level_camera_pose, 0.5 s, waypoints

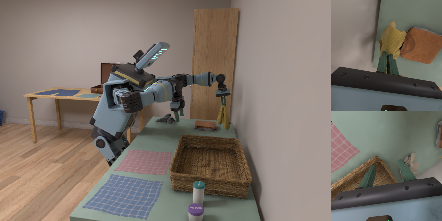R 91 413 1424, 18 96 22, 42 -27 87, 58. L 462 422 1816, 18 98 -4, -96 18 19, 4. Base. Camera 622, 0 25 97, 100 -1 0
R523603606518596522542473587058 L615605704518598496404518519004 B500500500

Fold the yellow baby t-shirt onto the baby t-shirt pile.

L617612704524597495405524519000
